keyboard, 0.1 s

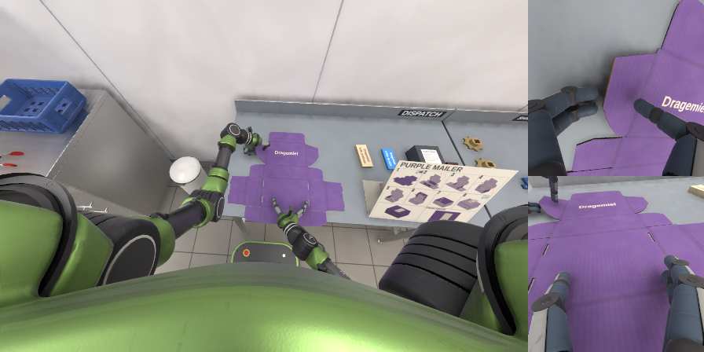R 121 802 258, 19 49 85, 98 -6 -18, 126, tips 0 -75 146, 12 74 147, -12 74 147. L -30 814 557, 22 96 16, 97 -24 10, 44, tips 0 31 130, 12 -30 131, -12 -30 131. Base. Camera 829, 0 90 44, 100 0 0

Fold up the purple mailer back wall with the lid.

R> f2 w1 L> x1
